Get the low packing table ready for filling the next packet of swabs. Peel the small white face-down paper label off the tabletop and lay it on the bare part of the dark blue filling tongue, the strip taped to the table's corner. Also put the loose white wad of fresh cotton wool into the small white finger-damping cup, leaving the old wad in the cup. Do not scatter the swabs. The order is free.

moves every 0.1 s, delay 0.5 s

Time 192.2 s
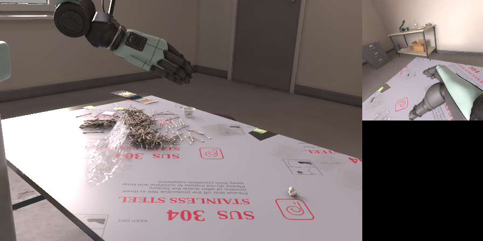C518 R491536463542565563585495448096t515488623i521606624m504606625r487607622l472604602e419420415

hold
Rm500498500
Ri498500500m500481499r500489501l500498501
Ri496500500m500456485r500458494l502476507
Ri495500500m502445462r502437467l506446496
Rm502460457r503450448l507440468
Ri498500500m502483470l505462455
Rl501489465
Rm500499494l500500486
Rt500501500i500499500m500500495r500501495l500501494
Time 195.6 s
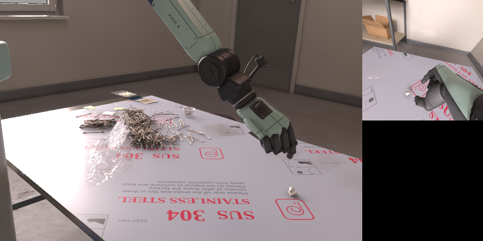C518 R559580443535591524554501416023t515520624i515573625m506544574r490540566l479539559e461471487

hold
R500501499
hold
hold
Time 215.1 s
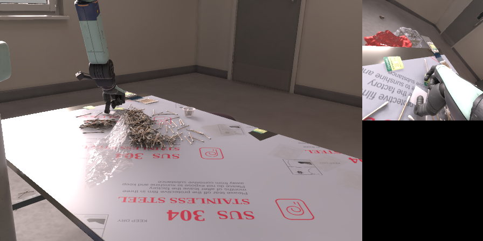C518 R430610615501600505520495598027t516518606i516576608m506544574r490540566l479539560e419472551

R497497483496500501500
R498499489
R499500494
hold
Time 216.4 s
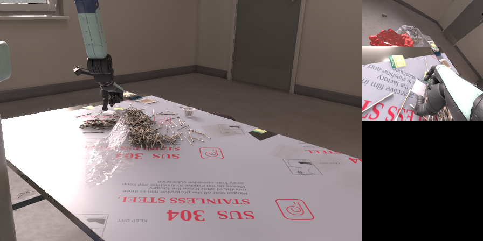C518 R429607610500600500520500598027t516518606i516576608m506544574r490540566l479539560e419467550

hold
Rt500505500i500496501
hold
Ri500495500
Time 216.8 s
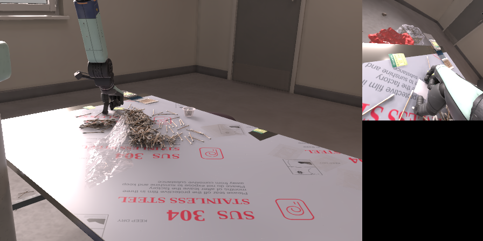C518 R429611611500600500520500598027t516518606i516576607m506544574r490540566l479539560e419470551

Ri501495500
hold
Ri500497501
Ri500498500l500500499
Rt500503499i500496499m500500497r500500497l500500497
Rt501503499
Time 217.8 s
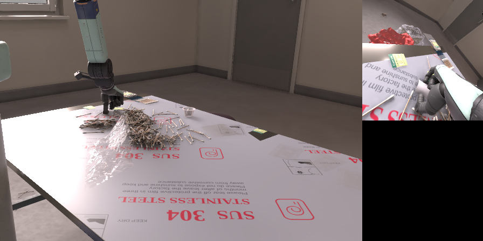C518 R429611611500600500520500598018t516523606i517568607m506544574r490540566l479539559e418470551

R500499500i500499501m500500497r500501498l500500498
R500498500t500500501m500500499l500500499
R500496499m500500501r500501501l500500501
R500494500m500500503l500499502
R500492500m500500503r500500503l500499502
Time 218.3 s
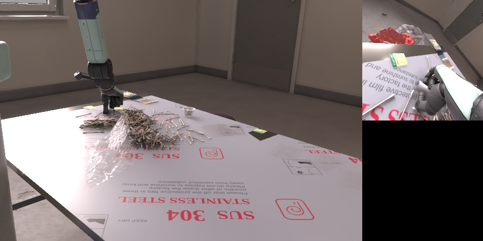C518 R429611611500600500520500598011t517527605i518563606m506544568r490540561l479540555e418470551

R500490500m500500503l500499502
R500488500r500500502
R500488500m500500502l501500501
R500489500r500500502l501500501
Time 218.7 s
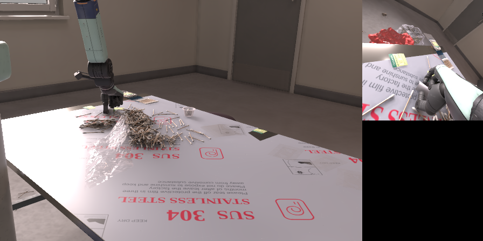C518 R429610611500600500520500598011t517527606i518563607m506544567r490541560l479541554e418469551

R500492500
R500495500m500500501l500500501
hold
hold
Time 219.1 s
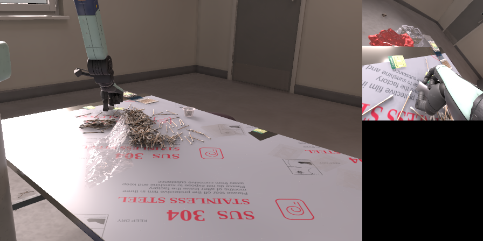C518 R429607611500600500520500598011t517527606i518563607m506544571r490541563l478539557e418466550

hold
R503498508502502499500
R507495518504505498500
R512491531507509497500
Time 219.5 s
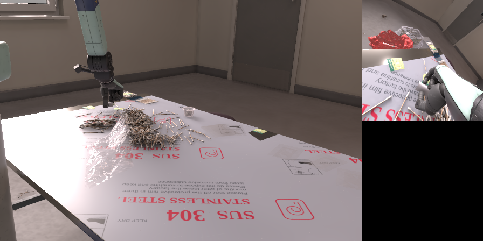C518 R429604611500600500520500598011t517527606i518563607m506543572r491541564l479539558e418464550

R515489540509512496500
R517488546510514495500
R518489548511515495500m500500501
R518492549511515494500
R517497549511515494500
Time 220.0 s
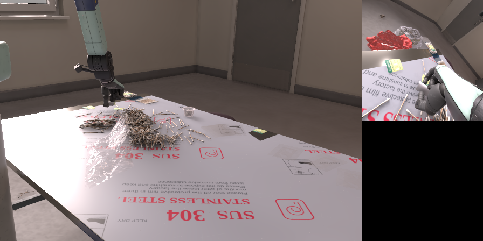C518 R430603613501600502522498598011t517527606i518563607m506543572r491541564l479539558e417464551

R515502550511515494500
R514506548511514495500
R510507541509512495500e452556507
R508507531507509496500e456555501
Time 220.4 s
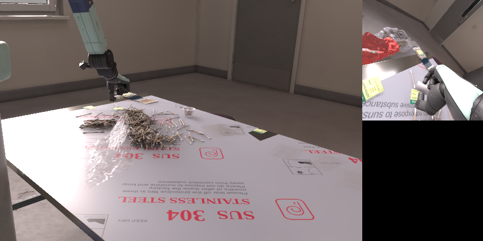C518 R436600627507599512536487592011t517527606i518563607m506543573r491541564l479539558e406467557

R507507525506508496500e459555497
R506507522506507497500e466557492
R504507520505505498500e478552489
R502507517504503498500
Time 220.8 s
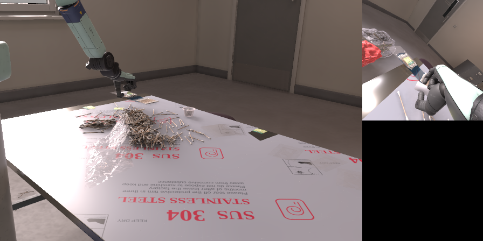C518 R444600646516596523551472581011t517527606i518563607m506543573r491541564l479539558e388485563

R503510514
R505511512501501499500
R507512511
R509508512
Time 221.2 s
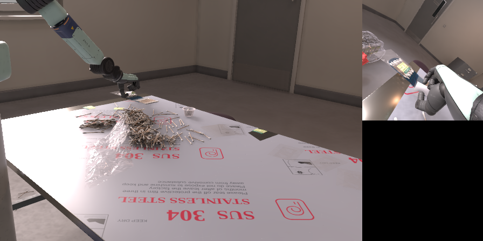C518 R447602654522594527557465574011t517527606i518563607m506543573r491541564l479539558e378499563

R510504509
R510501505
hold
R502500501500500500500
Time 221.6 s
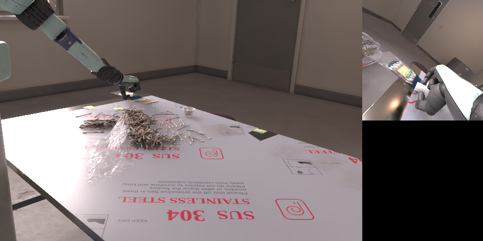C518 R448606660524593529559462572011t517527606i518563607m506543573r491541564l479539558e385510558

R500500500
hold
hold
hold
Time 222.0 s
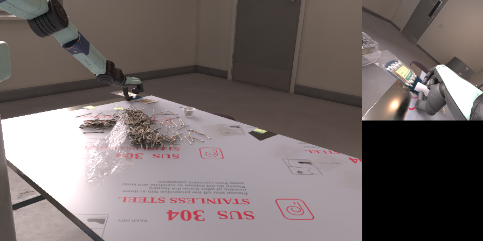C518 R451607663524592529559462571011t517527606i518563607m506543573r491541564l479539558e394516553

R499499501t500499501i500501501
R498499502t500495501i499507501r500499501l500500501
Rt498491501i498512501m500500501
R499500501t499491501i498512500r500500501l500500501
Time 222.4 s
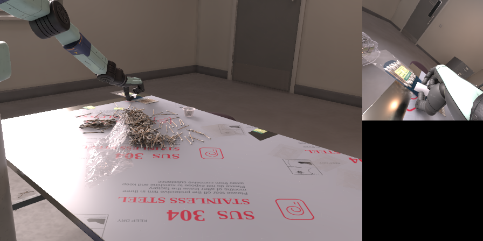C518 R451607663524593529559462571011t517527606i518563607m506543573r491541564l479539558e394516553

Rt499494500
Rt499496499
Rt498498499
R499499500t499498500
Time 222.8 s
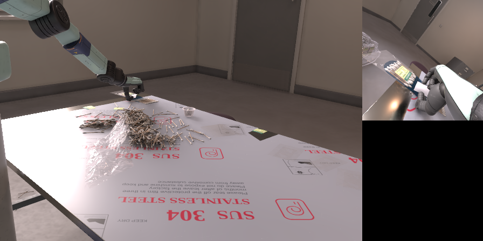C518 R451607663524592529559462571016t517524607i517567608m506543573r491540565l479539559e394516553

R497493498t501499500
R496485496
R497481492t501500500
R497481489t500501500
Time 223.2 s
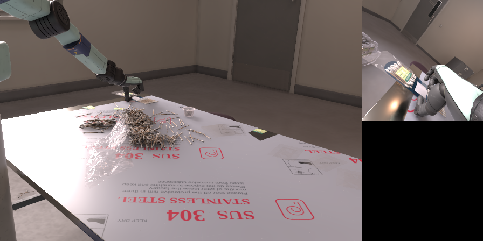C518 R450607664524593529559462571028t515517607i516577608m506543574r491540566l479539559e394516553

R498482487
R498481487e463483509
R497479483
R493479478
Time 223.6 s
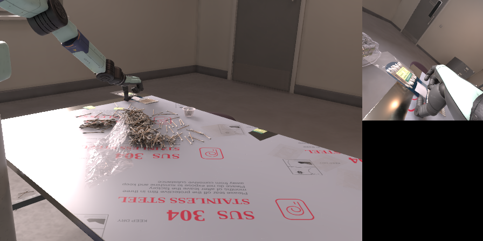C518 R449604663524592530558462572029t516516607i516577608m506543574r491540566l479539559e387509558

R488478475
R486480476
R488481478
R492487484
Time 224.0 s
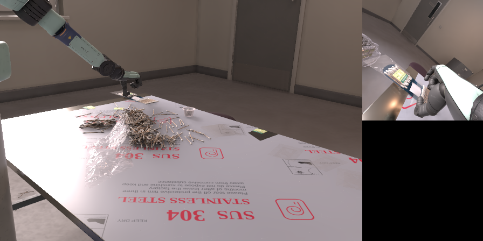C518 R449598659524592529558462572029t516516607i516577608m506543574r491540566l479539559e375502562

R496493491
hold
hold
R500500500
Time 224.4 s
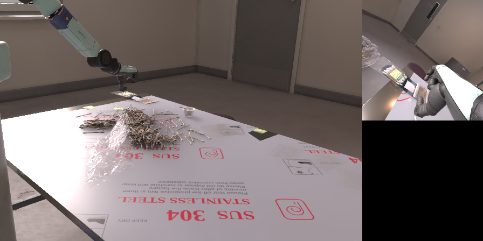C518 R445590651524592530559462571029t516516607i516577608m506543574r491540566l479539559e374483565

hold
hold
hold
hold
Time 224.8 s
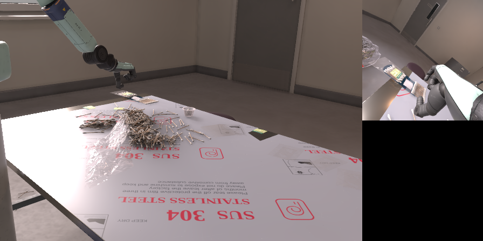C518 R443588647524592529559462571029t516516607i516577608m506543574r491540566l479539559e373479565

hold
hold
hold
hold
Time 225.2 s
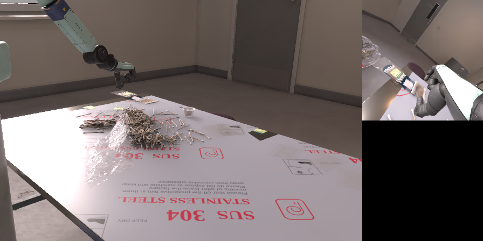C518 R443588647524593529559462571029t516516607i516577608m506543574r491540566l479539559e373479565

hold
hold
hold
hold
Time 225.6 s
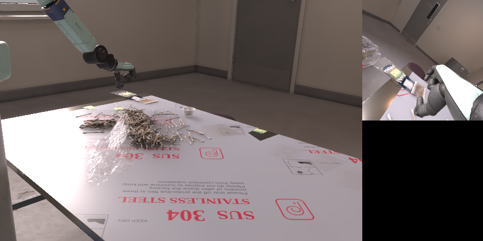C518 R443588647524593529559462571029t516516607i516577608m506543574r491540566l479539559e373479565

done
